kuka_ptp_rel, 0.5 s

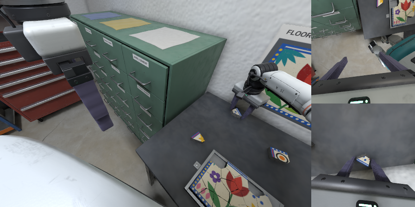R joints 83 8 -90 30 -105 78 -112, 683 -210 30, 16 -15 -97, 69 73 0, 64. L joints -4 126 45 131 141 -91 31, 250 240 307, 0 0 -100, -44 -90 0, 128. Torso joints 331. Base. Camera 143 33 500, 63 29 -72, 41 -91 0

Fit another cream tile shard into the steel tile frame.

R: PTP_REL {A1 0.28, A2 0.15, A3 0.02, A4 0.33, A5 0.04, A6 0.32, A7 0.24}
R: GRIP(41.4)
